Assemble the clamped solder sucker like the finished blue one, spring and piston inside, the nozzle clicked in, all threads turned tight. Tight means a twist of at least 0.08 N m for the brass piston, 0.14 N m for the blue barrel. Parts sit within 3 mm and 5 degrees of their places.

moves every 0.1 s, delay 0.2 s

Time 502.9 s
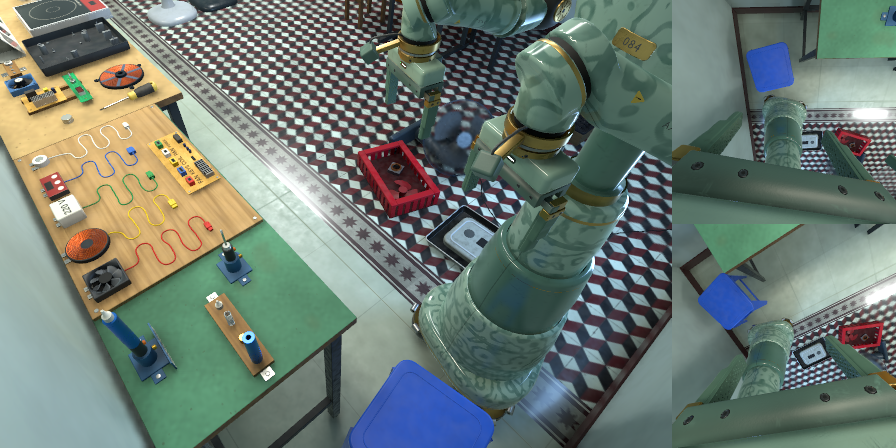C551 R533622414500600500457500590110e595583449 L555609342499600500456500590110e623571323

hold
B501499499
B503496497
B505492495
R499500501 L499500501 B508488492
B511485489
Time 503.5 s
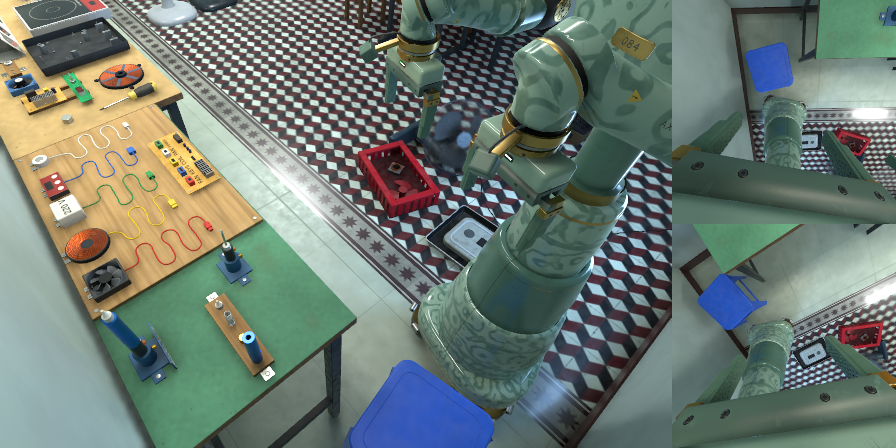C551 R532622415499600500457500590110e594583449 L553609342499600500457500590110e622571323

B514481486
B517477484
B519473481
B521470479
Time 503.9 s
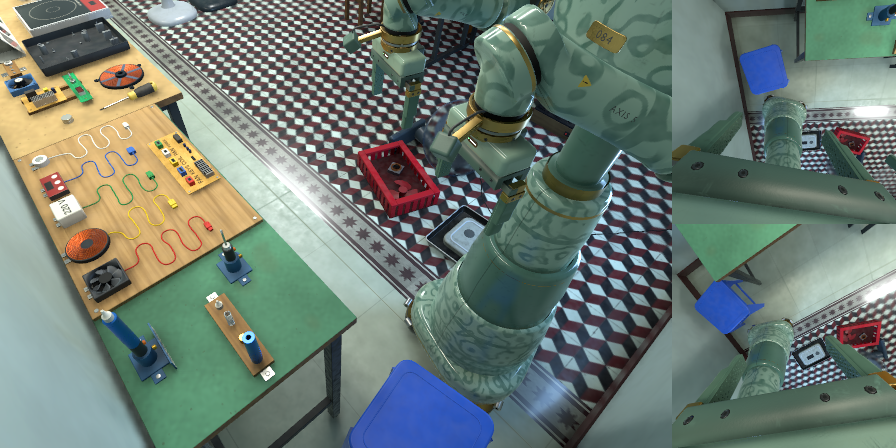C551 R525622423499600500460500592110e589583454 L544609350499600500460500592110e613571327

B522468477
B525465475
B526463473
B528460472
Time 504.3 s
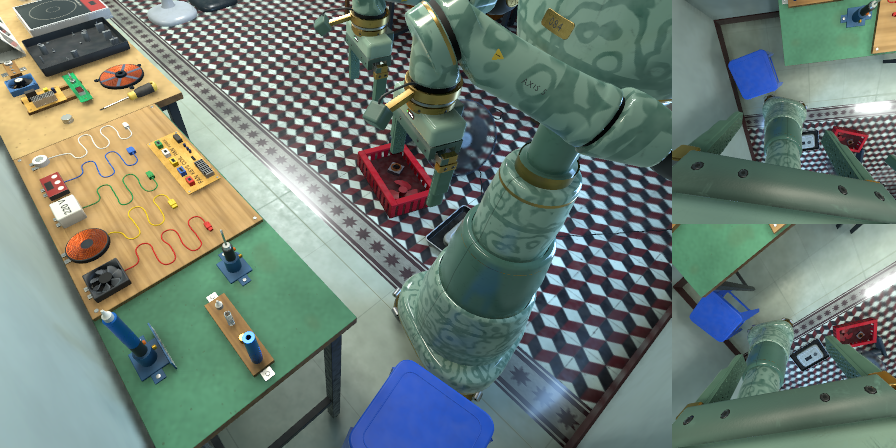C551 R512622438500600500466500594110e579583464 L526609364499600500466500594110e595571337

B529458471
B529457470
B530456468
B531455468
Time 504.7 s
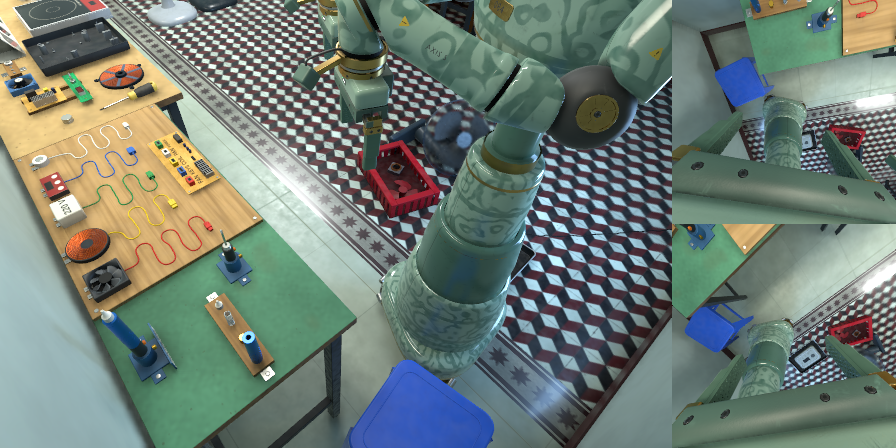C551 R497622458500600500474500597110e566583479 L505609384499600500474500597110e572571350

B532454468
B531455469
B531455468
B530456469
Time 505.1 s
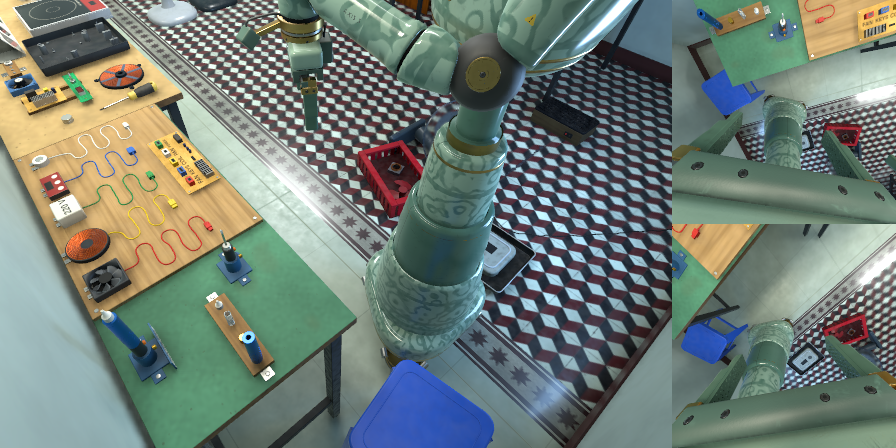C551 R482622483500600500483500599110e553583497 L483609408499600500483500599110e547571368

B530457470
B529459471
B528461472
B526462473
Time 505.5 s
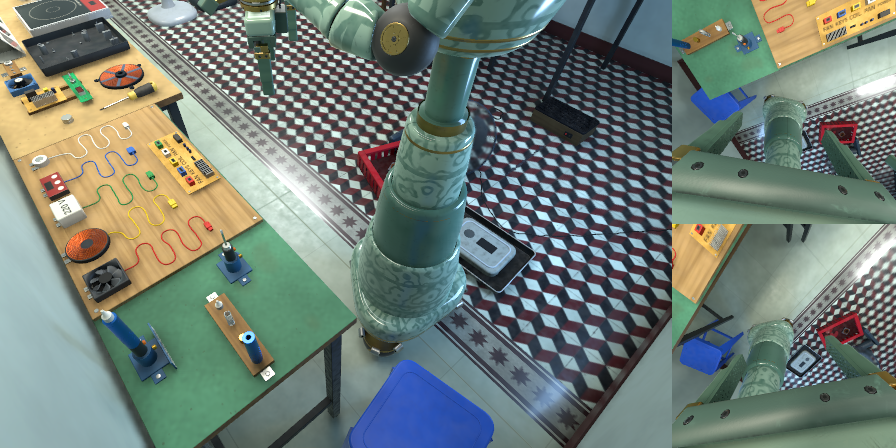C551 R470622509500600500493500600110e542583516 L464609434499600500492500600110e524571389

B524464475
B523467477
B521471479
B519474481
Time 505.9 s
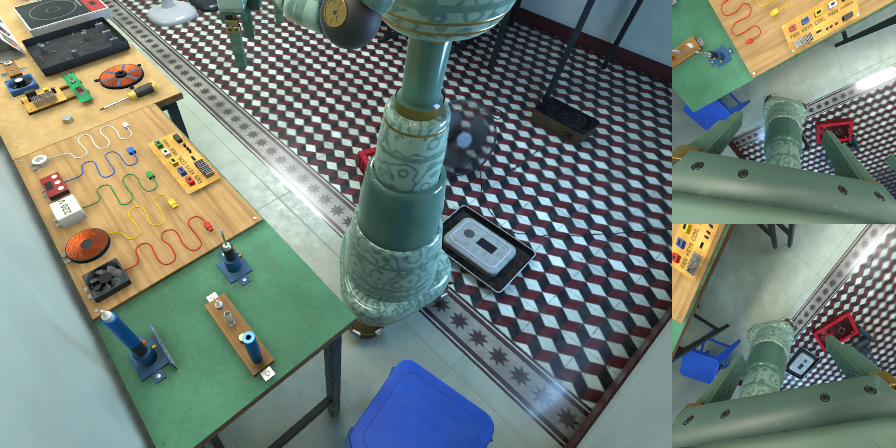C551 R462623531500600500500500600110e534583533 L450609457499600500500500600110e505571408

B516477484
B514480486
B511484488
B509488491
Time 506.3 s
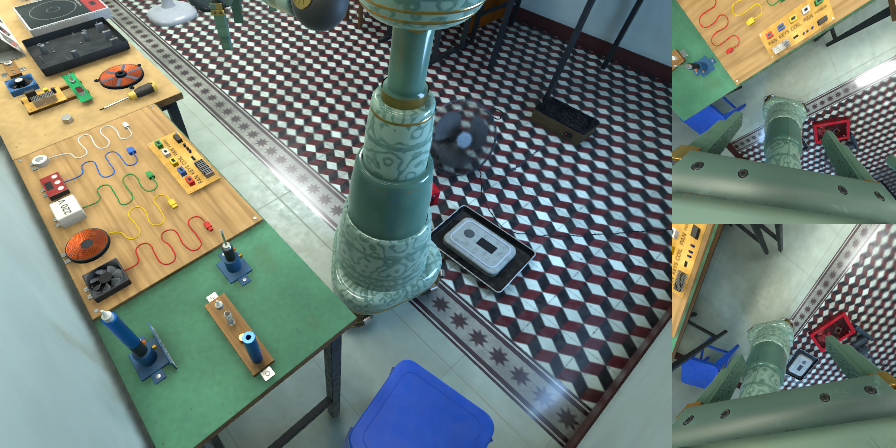C551 R457623546500600500506500600110e529583545 L442610473499600500505500600110e494571422

B506492494
B503496497
hold
hold
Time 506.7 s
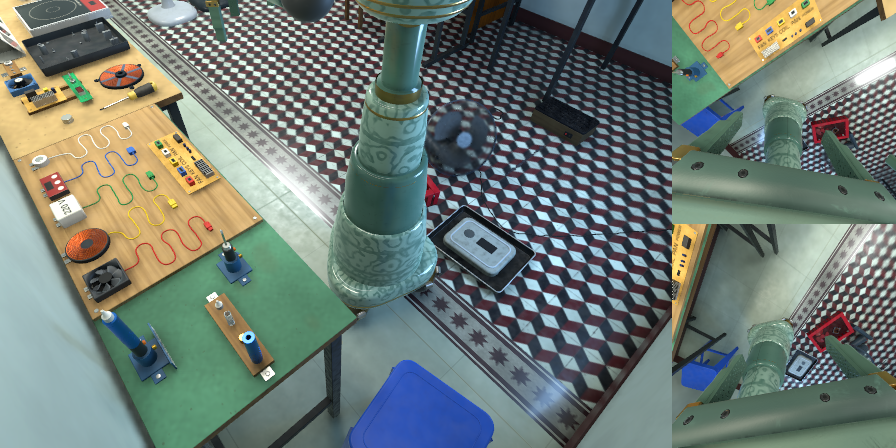C551 R456623554500600500508500600110e527583551 L438609481499600500508500600110e488571429

hold
hold
hold
hold
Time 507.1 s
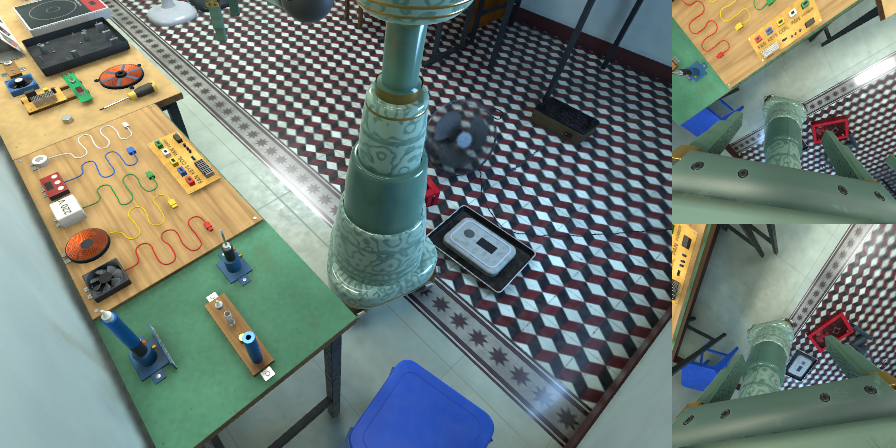C551 R456622553500600500508500600110e527583552 L438609480499600500508500600110e488571429

R500502500 L500502500
R501506500e500507500 L501506500e496504496
R501511500e500513499 L501511500e494508493
R500515500e500517498 L500515500e494512493
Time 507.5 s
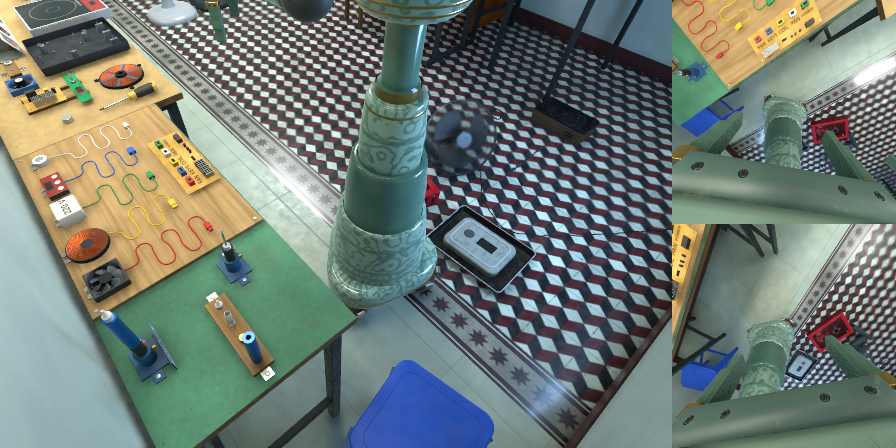C551 R456623553500600500508500600110e527583552 L438610480499600500508500600110e488571429

R499519499e500519500 L500519500e495515494
R500523500e500521501 L500523499e496517495
R501526500e501522504 L500526500e497518495
R501524500e501521503 L500524500e497518496
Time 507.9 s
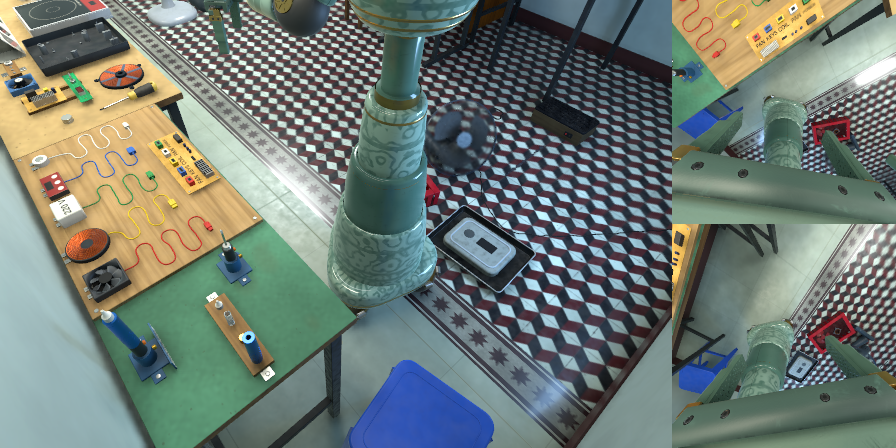C551 R456631553500600500508500600110e527590552 L438618480499600500508500600110e486576427

R501522500e501521501 L501522500e497518496
R500520500e500520500 L501519500e497517497
R500519500e500521499 L500519500e497518497
R500519500e500521499 L500519500e496518497
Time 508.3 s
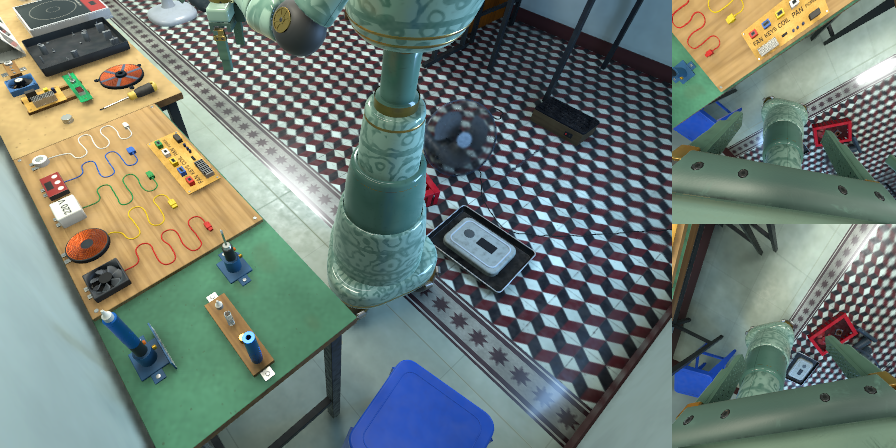C551 R456641553500600500508500600110e528599553 L438628480499600500508500600110e484584425

R500520500e500521500 L500521500e497518497
R500521500e500521500 L500521500e497518497
R501520500e500521499 L500520500e497518497
R501520500e500521500 L501520500e497518497
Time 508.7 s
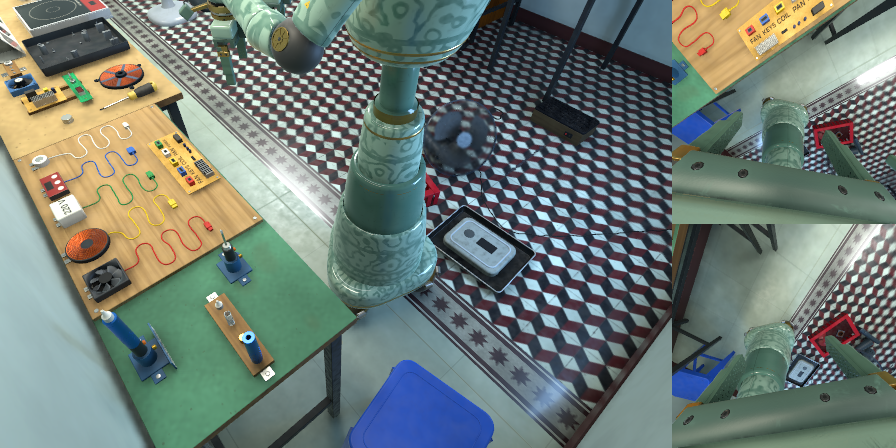C551 R456650553500600500508500600110e528608553 L438637480499600500508500600110e483591424

R500520500e500521500 L501520500e497519497
R500520500e499521499 L500519500e496518497
R500521500e500521500 L500521500e496518497
R501520500e500521500 L500521500e497519497
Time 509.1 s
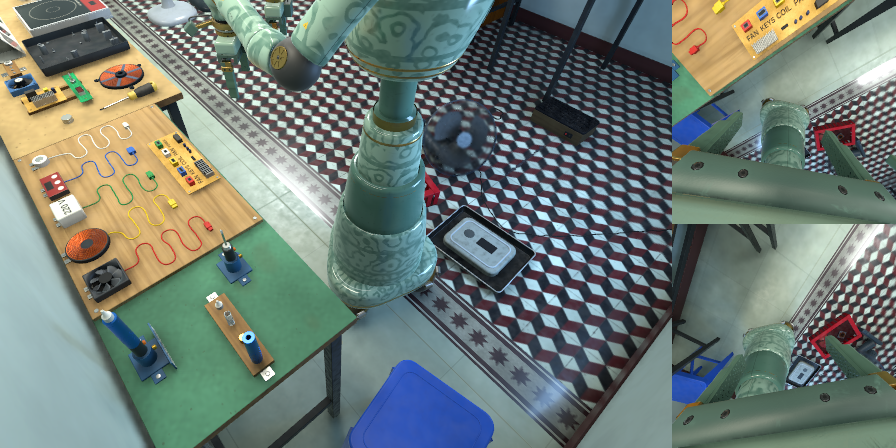C551 R456659554500600500508500600110e528617553 L438645480499600500508500600110e482599422

R501521500e500521500 L500521500e497519498
R500520499e499521499 L500519500e496518497
R500520500e499521499 L500520499e496518497
R500521500e500521500 L501521499e496519497
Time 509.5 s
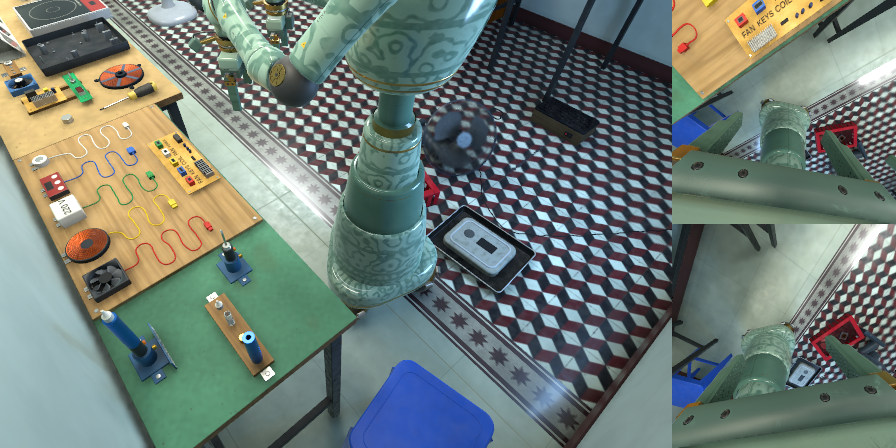C551 R456668554500600500508500600110e528626553 L438655480499600500508500600110e480607421

R501521500e500521500 L501521500e496519497
R501520500e500521499 L500520500e495518497
R500520500e499521499 L500520500e495518497
R500520500e499521500 L500520500e495518497
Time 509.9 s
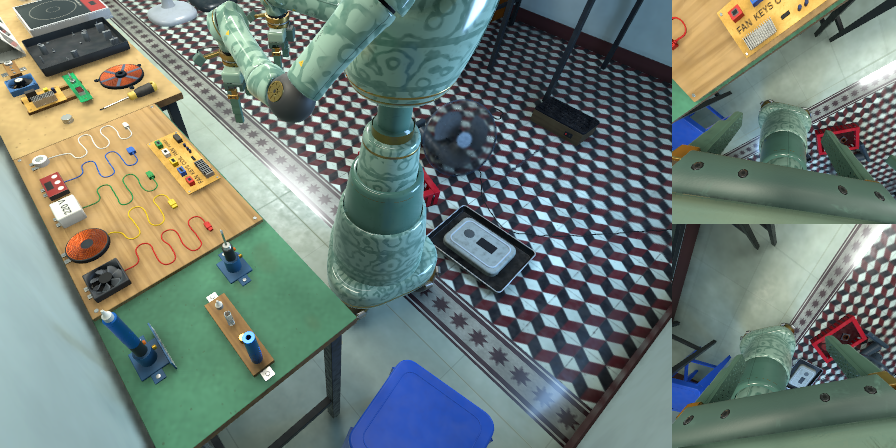C551 R456677553500600500508500600110e528635553 L438664480499600500508500600110e478615420

R500520500e499521500 L500520500e494517497
R500520500e500521500 L500520500e494516496
R501520500e499521499 L501519500e493516496
R501517500e499521497 L501517500e492515495
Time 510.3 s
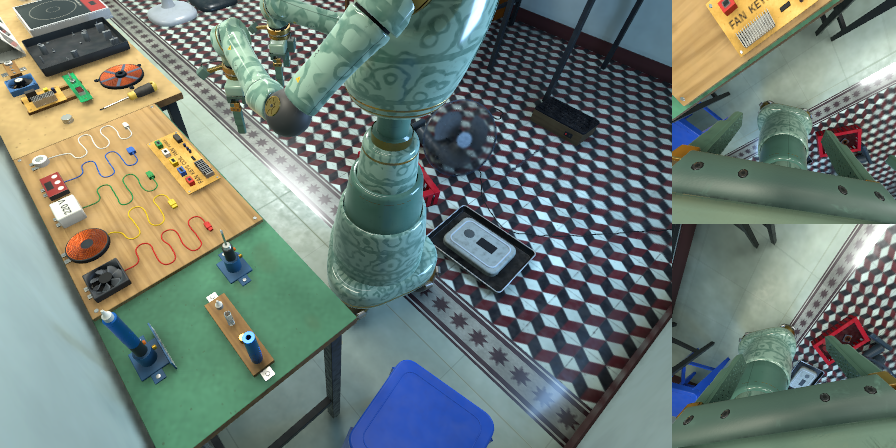C551 R456685553500600500508500600110e528644552 L438672480499600500508500600110e476623419

R500513500e498520495 L500513500e491512495
R500508500e498513496 L500508500e492506496
Re499506499 Le494500497
hold
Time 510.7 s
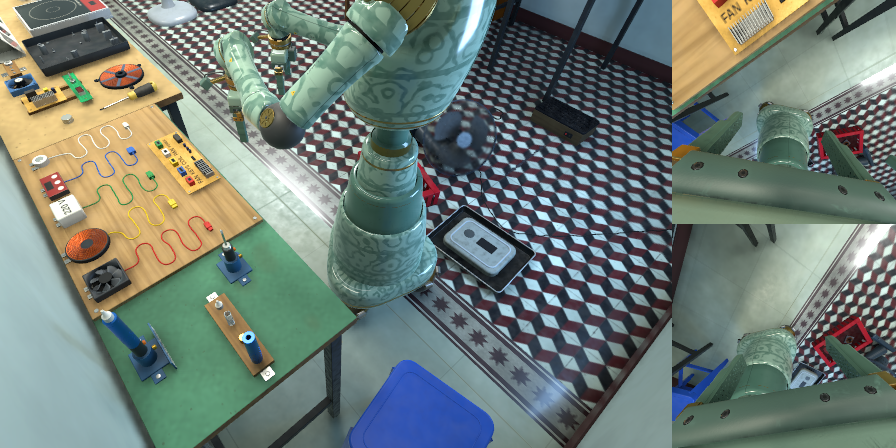C551 R456692553500600500508500600110e527653551 L438679480499600500508500600110e473629417

hold
hold
L500494499500500500460
L500485496500500500460
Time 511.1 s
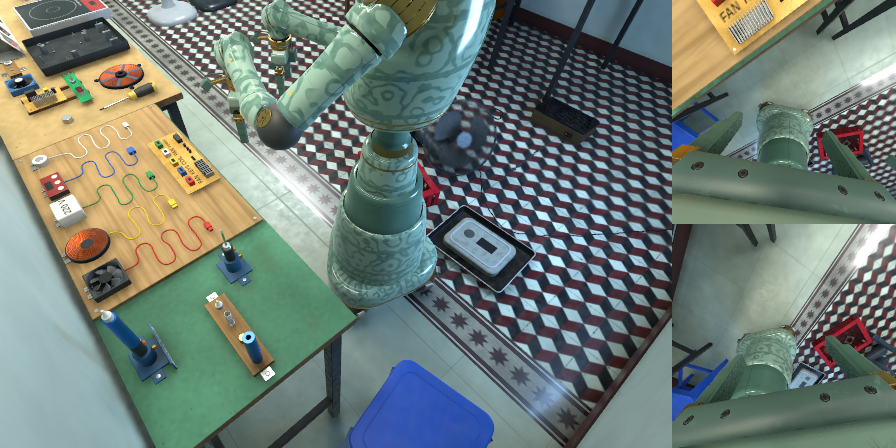C551 R456692553500600500508500600110e527654551 L438679480499600500508500600110e471629416

L500474487500500500460
L501468477500500500464
L501469464500501500500
L501477454
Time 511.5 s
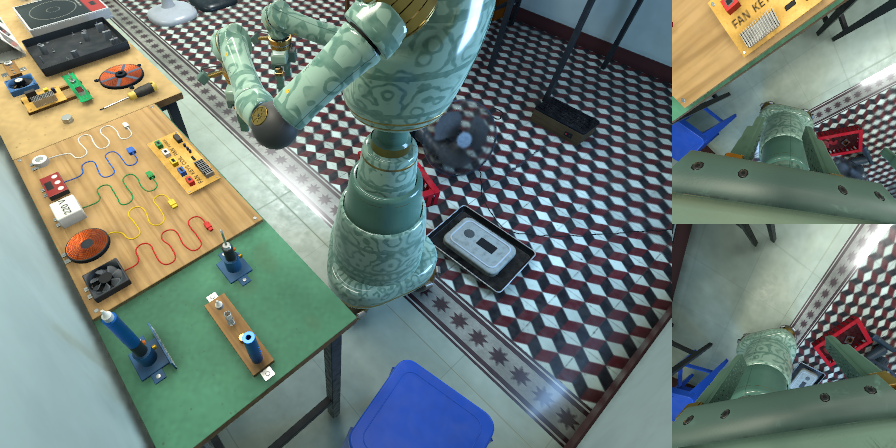C551 R456692554500600500508500600110e527654551 L438671477499600501508500600038e470626413

L501485448500502499500
R500500500 L501491445e522489458
L502497445499502499500e527491461
L502499445e528489463
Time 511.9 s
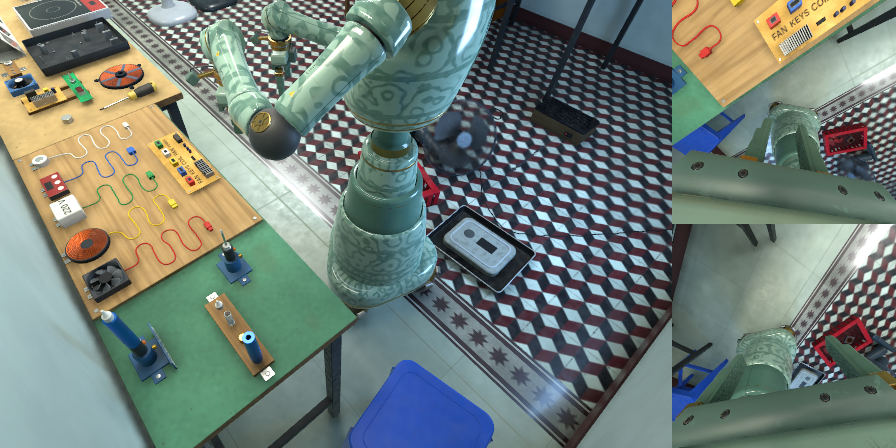C551 R456692553500600500508500600110e527654551 L439662457499600501510499599034e472617396

L502500445500501500500
L502500446500502500500
L502500445
L502500445499501499500
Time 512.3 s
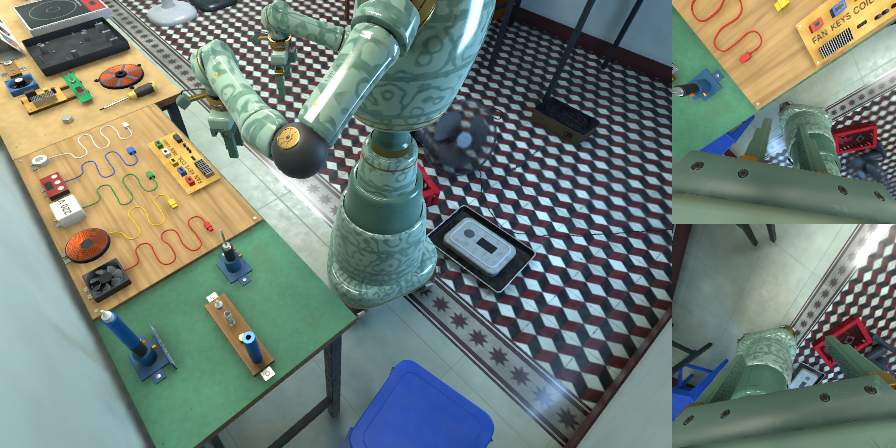C551 R456692553500600500508500600110e527654551 L440662434499600501513499599034e485613380

L502500446500501499500
L501500446500502500500
L501500445
L502500445499501500500
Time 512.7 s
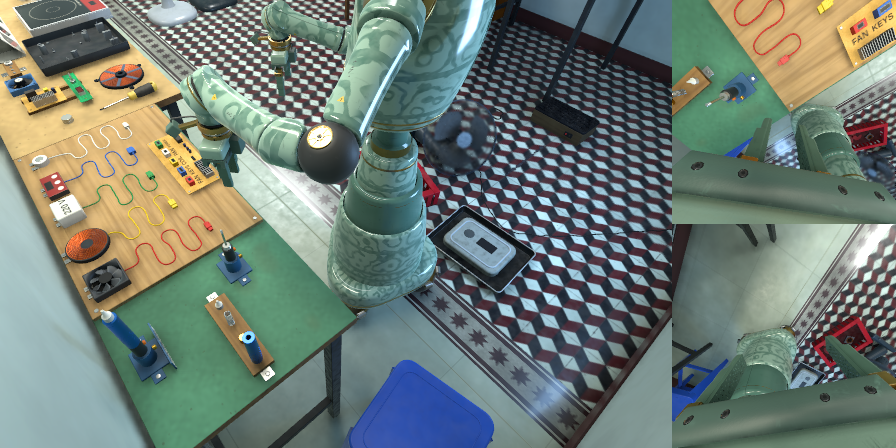C551 R456692553500600500508500600110e527654551 L441662411500600501515499599034e497604368

L502500445500502500500
L502500446500502500500
L502500446
L502501446499501500500
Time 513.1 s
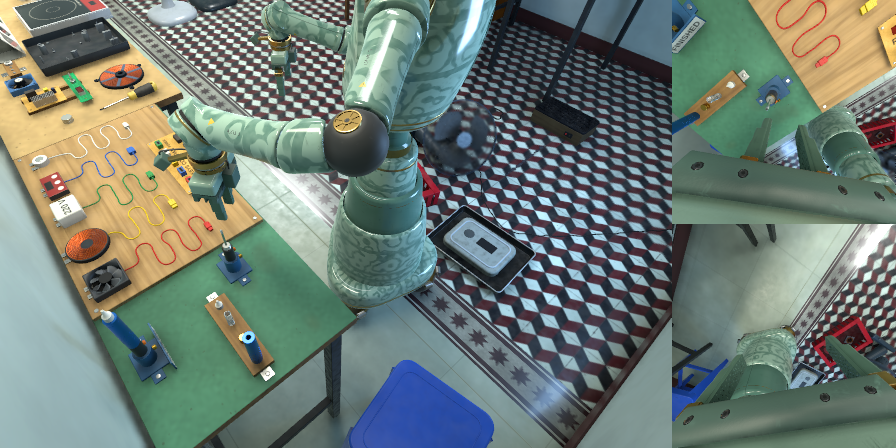C551 R456692553500600500508500600110e527654551 L441662387500600501518499598034e506593361

L502505446499502500500
L502510447500502500500
L502519450500502500500
L502527456
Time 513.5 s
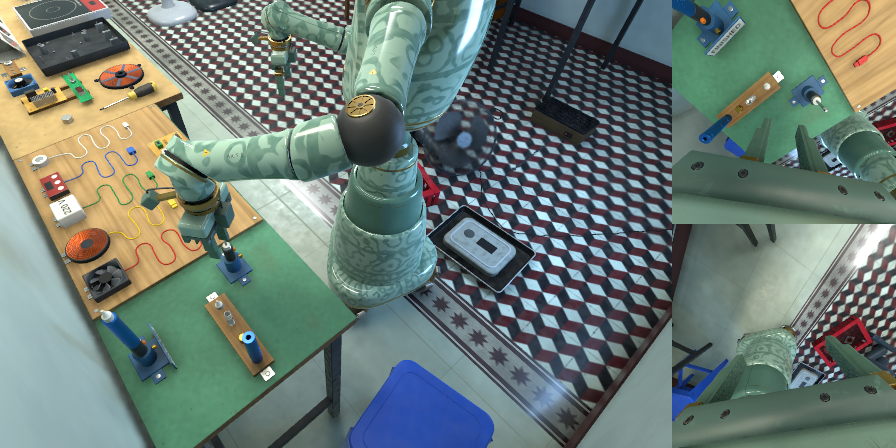C551 R456692553500600500508500600110e527654551 L442663364500600500520500598034e511586359

L502536467499501500500
L501540479499501500500
L501533490
L500523498
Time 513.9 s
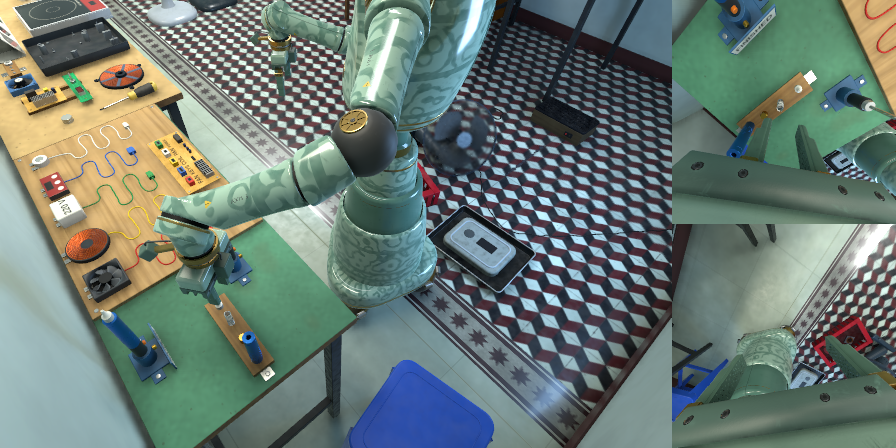C551 R456692553500600500508500600110e527654551 L443676347500600501521499598034e509592360

L500511501
hold
L500500501
hold
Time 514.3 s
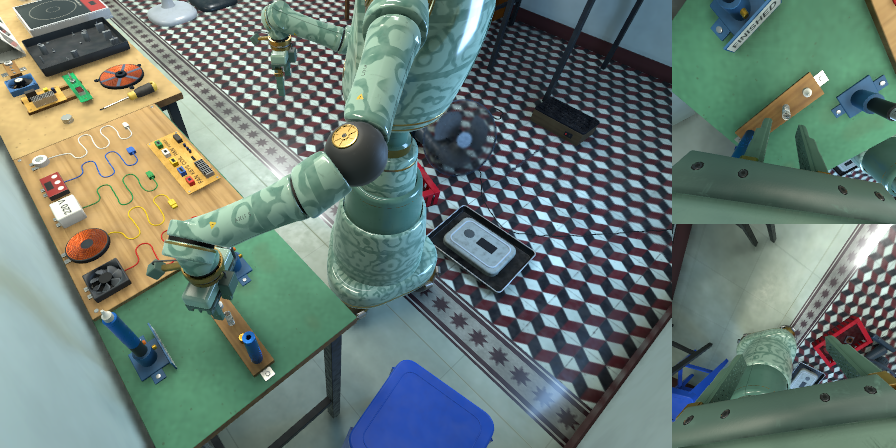C551 R456692553500600500508500600110e527654551 L443684345500600500522500598034e507600363

hold
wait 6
L500506501
L499514502
L499525502
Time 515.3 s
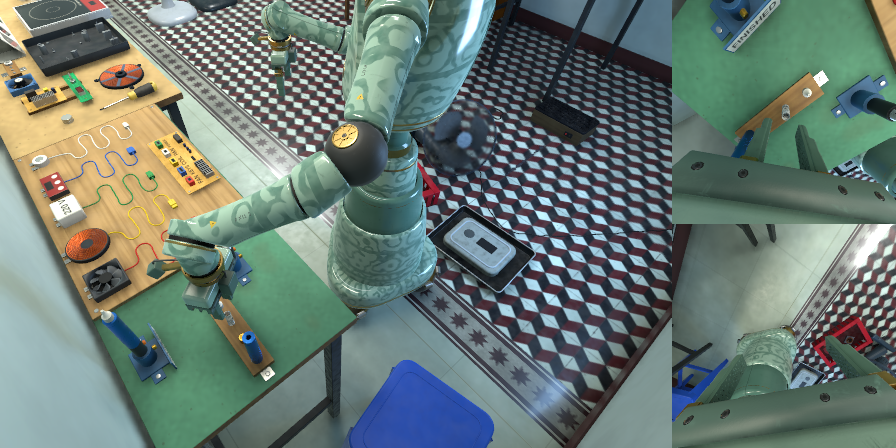C551 R456692553500600500508500600110e527654551 L443684346500600500522500598034e507600363

L499531502
L500527502
L500517501
L500507500499500501500
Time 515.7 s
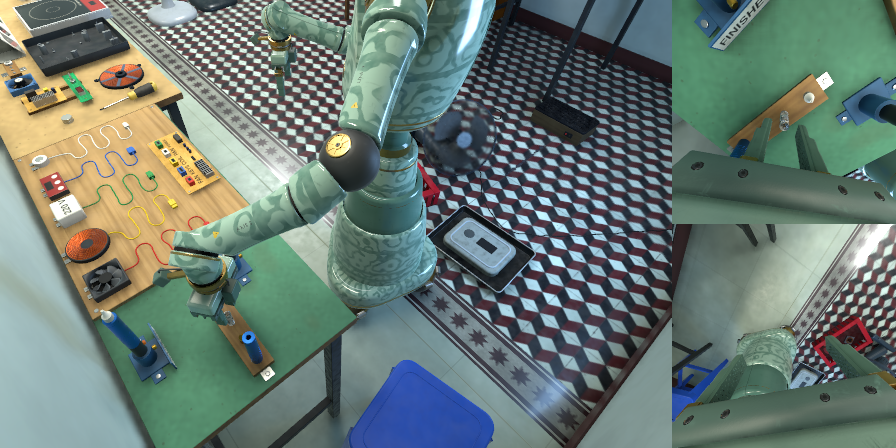C551 R456692553500600500508500600110e527654551 L442693346500600500522500598034e504607366

hold
hold
hold
L500500501500500500476
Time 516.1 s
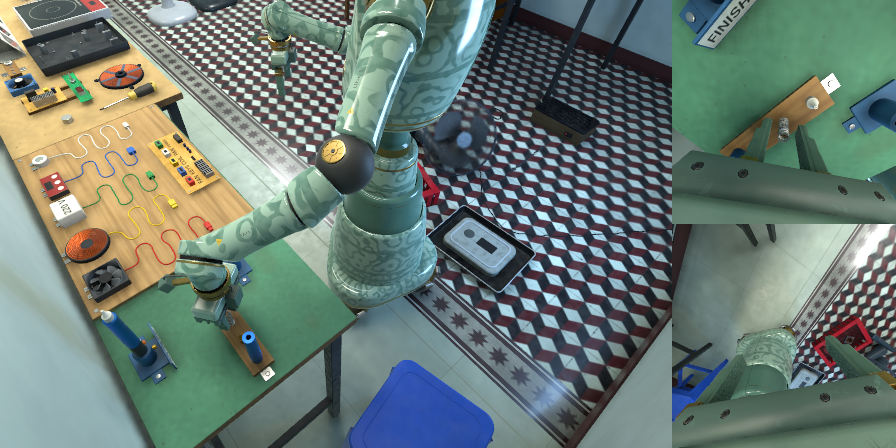C551 R456692553500600500508500600110e527654551 L442698346499600499522501598034e503610368

hold
hold
hold
L500495500
L500488500
